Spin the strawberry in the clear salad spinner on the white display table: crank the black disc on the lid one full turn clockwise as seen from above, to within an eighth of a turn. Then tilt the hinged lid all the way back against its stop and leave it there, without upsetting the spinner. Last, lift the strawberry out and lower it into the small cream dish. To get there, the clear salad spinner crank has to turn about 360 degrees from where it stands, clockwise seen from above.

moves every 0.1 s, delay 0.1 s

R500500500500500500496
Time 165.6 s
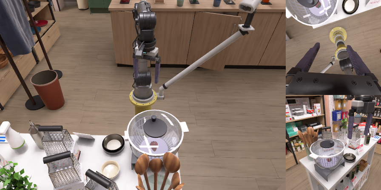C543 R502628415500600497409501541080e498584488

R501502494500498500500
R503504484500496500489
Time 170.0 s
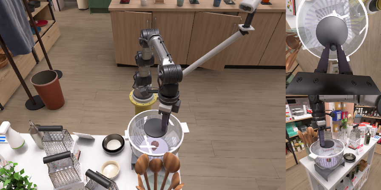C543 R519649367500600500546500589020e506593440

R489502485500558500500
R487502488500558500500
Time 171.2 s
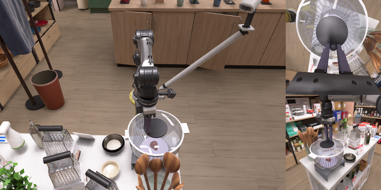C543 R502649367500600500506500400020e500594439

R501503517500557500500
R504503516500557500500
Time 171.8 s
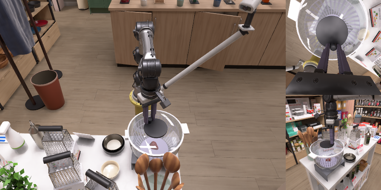C543 R505649377500600500408500461020e501589449

R503503502500513500500
hold
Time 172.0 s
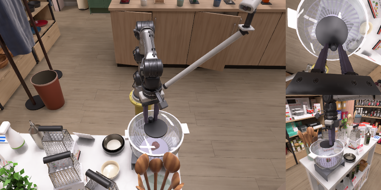C543 R506650377500600500404500471035e501589450

R500500500500501500500
R500499500499498500500
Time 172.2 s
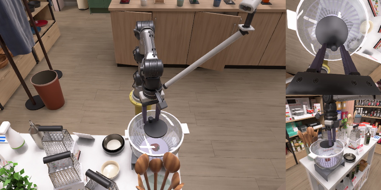C543 R506650377500600500404500472040e501589450

R499498500496484500500
R499497500492470501500
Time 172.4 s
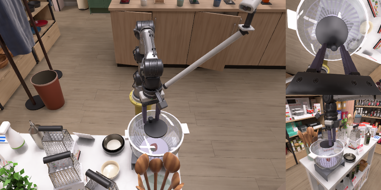C543 R506650377500600499405500468040e501589450

R499497499489462503500
R499496499488457504500
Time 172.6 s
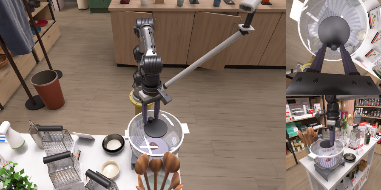C543 R506649377500599489422493438040e500587456

R499495499488456506500
R499495499488457508500
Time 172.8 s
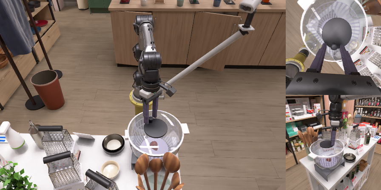C543 R506648377501598480447484417040e500586462

R499496498488457511500
R499497498488458512500
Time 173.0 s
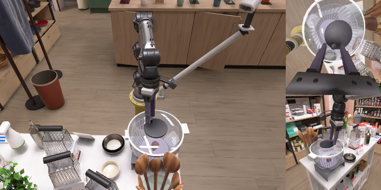C543 R505647377501596474470475408040e500586465

R500497499488459514500
R500496499487459516500
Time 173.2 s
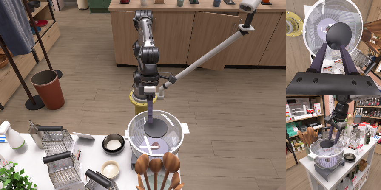C543 R505646376502594465503465406040e499585469

R500497498487459518500
R500499498487461520500
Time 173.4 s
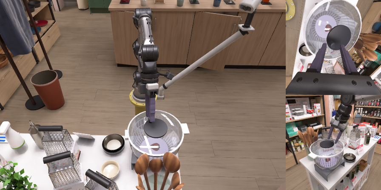C543 R505646376502589454544458420040e499585477

R500500499487462522500
R500501499488463523496
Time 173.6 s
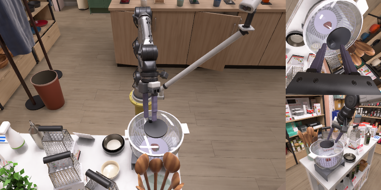C543 R505645375502585448565459436040e499585479

R501504499488464525500
R501506499487466526500
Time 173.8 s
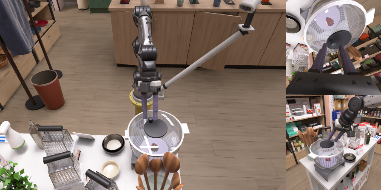C543 R505646375503581441586468460036e498585483

R501505500488469525500
R500504500490475522464
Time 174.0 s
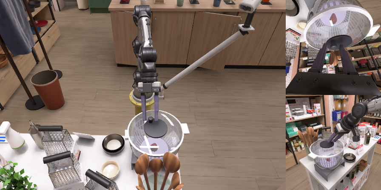C543 R506647375503575434598484486036e498586487

R500502500494486513500
hold
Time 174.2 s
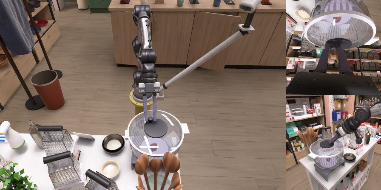C543 R506648375503571429600498503020e498587489

hold
hold
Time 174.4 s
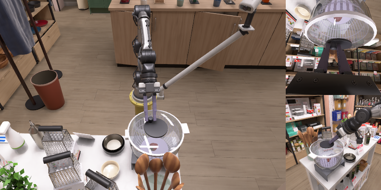C543 R506648375504570429600499505020e498587490

hold
hold
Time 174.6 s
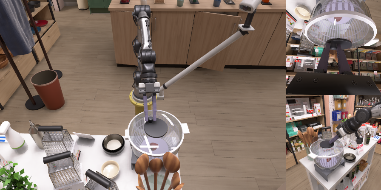C543 R506648375504570429600499504020e498587490

hold
hold
